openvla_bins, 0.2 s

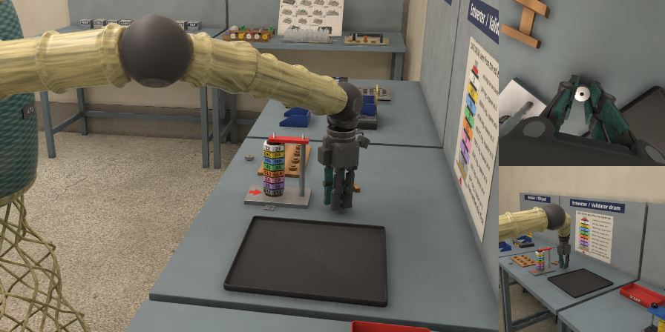R 205 76 1357, 1 93 36, 32 34 -88, 22. Base. Camera 591, -1 -93 -36

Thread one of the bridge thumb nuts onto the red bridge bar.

124 96 117 128 126 127 30 128 128 128
